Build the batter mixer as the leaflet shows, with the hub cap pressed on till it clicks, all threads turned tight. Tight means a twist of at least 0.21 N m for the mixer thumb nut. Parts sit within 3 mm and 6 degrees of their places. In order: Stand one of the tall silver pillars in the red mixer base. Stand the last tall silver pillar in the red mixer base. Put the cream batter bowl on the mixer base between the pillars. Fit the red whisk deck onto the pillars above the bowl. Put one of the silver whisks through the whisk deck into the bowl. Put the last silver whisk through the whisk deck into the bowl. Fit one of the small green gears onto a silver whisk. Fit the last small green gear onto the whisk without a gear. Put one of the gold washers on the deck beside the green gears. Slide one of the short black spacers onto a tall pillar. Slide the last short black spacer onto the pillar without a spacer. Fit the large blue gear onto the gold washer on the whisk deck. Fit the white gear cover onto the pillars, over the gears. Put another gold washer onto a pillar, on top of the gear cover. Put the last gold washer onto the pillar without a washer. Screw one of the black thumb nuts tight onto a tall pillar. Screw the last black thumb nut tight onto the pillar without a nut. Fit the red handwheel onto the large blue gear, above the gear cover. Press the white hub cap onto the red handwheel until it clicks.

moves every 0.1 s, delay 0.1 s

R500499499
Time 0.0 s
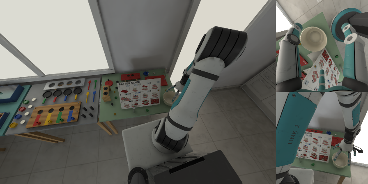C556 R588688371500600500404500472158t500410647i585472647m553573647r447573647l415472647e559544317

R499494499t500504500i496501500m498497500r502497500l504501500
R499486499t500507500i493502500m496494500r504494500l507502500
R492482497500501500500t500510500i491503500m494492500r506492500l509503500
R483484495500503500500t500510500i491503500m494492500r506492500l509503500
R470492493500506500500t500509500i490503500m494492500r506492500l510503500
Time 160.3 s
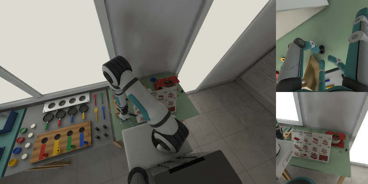C556 R471739333500600500409500459034t500475633i612464630m515520633r486520632l388463629e479576326

R501514500
R501514500
R501509499
R501504499
hold
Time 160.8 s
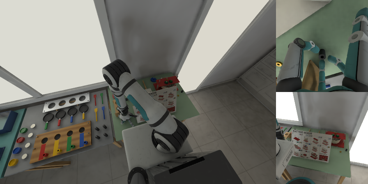C556 R471745333500600500409500458034t500475633i612464630m515520633r486520632l388463629e477581327

hold
hold
Rt500504500i501500499m498497500r502497500
Rt500505500m497496500r503496500
Rt500505500m497496500r503496500
Rt500505500m497496500r503496500
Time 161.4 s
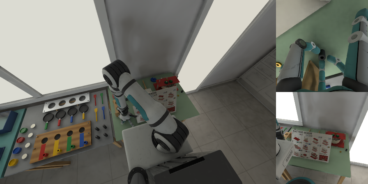C556 R471746333500600500409500458026t500479633i611464631m512517633r488517633l388463629e477581327

Rt500505500m497496500r503496500
Rt500505500m497496500r503496500
Rt500505500m497495500r503496500
Rt500500499m500499500r501498500
Rt500503497m499498497r501498498l501500501
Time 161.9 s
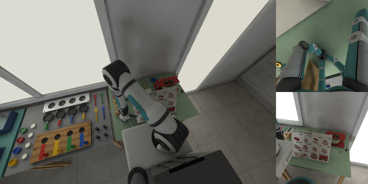C556 R471746333500600500409500458016t500484634i610464631m510514634r491513634l388463629e477581327

Rt500505495i499500501m497496495r503496496l503501503
Rt500508495i496501504m496494495r504495495l506502505
Ri493502506m496495496l506502505
R501494500t500506496i493502506l506502505
R501484500i494502505l506502505
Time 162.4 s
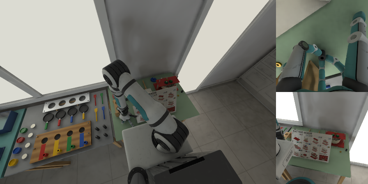C556 R471745333500600500409500458015t500485632i605466636m509513632r491512632l394465634e477581327

R502470500l506502504
R502457500i497501502l506502504
R503448502m497495497l506502504
R505445504500501500500l506502504
R507445506l507502504
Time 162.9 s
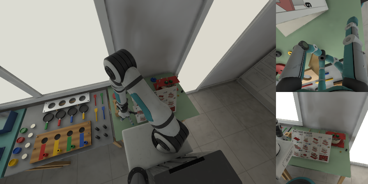C556 R472723334500600500409500459015t500485632i597468642m509513632r491512632l403468641e487560319

R509445508500501500500l507502504
R511447510500502500500l506502503
R513450512500502500500
R515453515500503500500
R518455517500503500500
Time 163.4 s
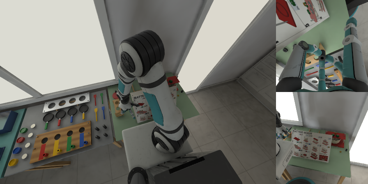C556 R477695340499600501407500462015t500485632i597468642m509513632r491512632l410470645e507541306

R520459520500503499500
R523463523500504499500
R525468526500504500500
R528473528500505500500
R530477530500505499500
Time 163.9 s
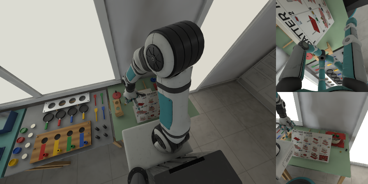C556 R489677353499600500405500469015t500485632i597468642m509513632r491512632l410470645e521534298

R532481533500505499500
R535487535500506500500
R537492537500506500500
R538496538500506499500
R539499539500507499500
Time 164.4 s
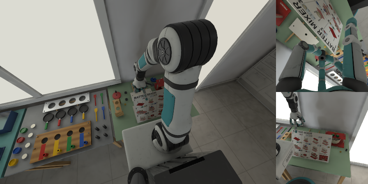C556 R507671372500600500402500479015t500485632i597468642m509513632r491512632l410470645e527535304

R539502540500507500500
R539504540501506500500
R539505540501506499500
R539506539500507499500
R539506539500507500500
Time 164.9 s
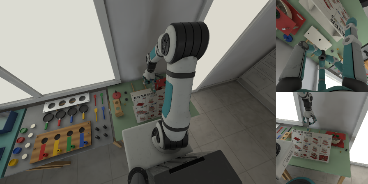C556 R528673393500600499400500491015t500485632i597468642m509513632r491512632l410470645e533542319

R539505539501507500500
R539506539501507499500
R538509539501506499500
R536514537501506499500
R534519534501506500500r504497497
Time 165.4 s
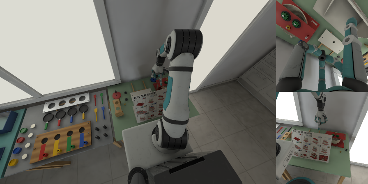C556 R548678414500600499400500503015t500485632i597468642m509513632r491512632l410470645e541554333

R529525529500505500500
R522532522500504500500
R514534514
R507530506501501499500
R502520501
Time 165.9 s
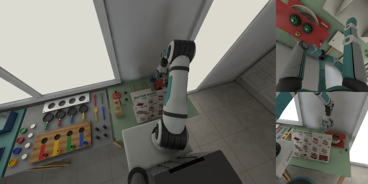C556 R558694425500600498400500509015t500485632i597468642m509513632r492512632l410470645e546569345

R500509499
R500502499501500500500
hold
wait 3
R499499498
hold
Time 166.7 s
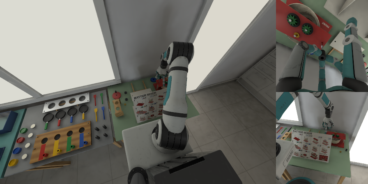C556 R559697425500600499400500510015t500485632i597468642m509513632r492512632l410470645e547571346

hold
hold
R500500499
R500502499
R500504499
R500505500
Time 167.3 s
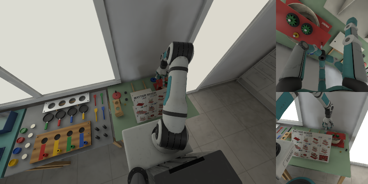C556 R558698425500600499400500510015t500485632i597468642m509513632r492512632l410470645e547571346

R500505500501500500500
R500505499
R500505498
R501505499
R501505499
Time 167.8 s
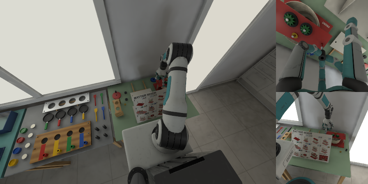C556 R558701425500600500400500510015t500485632i597468642m509513632r492512632l410470645e547573348

R500505499
R500505499
R500505499
R500505499
R500505499
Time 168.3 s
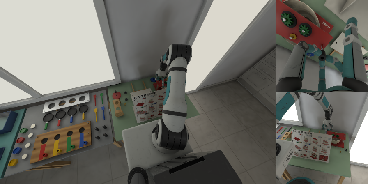C556 R558704425500600500400500510015t500485632i597468642m509513632r492512632l410470645e547575349

R500505499
R500504499
R500504499
R500505499
R500505499
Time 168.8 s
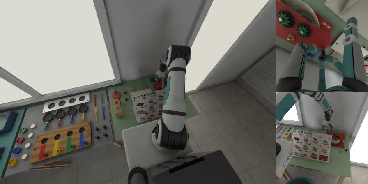C556 R558707425500600500400500510015t500485632i598468642m509513632r492512632l410470645e547577350

R500505499
R500505499
R500505499
R500504499
R500504499m497494496r503496496
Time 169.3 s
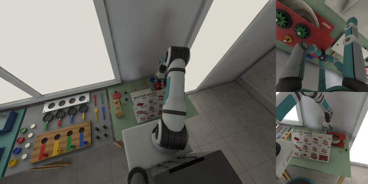C556 R558711425500600500400500510015t500485632i598468642m509513632r492512632l410470645e547579351

R500505499
R500505499
R500505499
R500505499
R500505499
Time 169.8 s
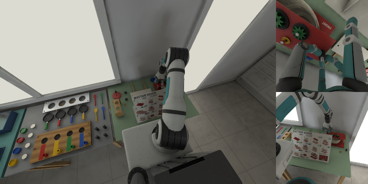C556 R558714425500600500400500510015t500485632i598468641m510513632r492512632l410470645e547581352

R500504499
R500505499
R500504499
hold
R500499499
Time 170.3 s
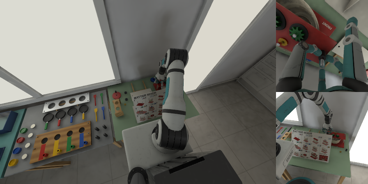C556 R558716425500600500400500510015t500485632i598468641m510513632r491512631l410470645e548582352

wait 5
R500499499t500504498i501500499m498497498r502497499
Rt500501500i501500500m499499500r501499500
Rt500499500m500501500r500501500
R500499499i501499499
Rt500499499m501501499r499501499
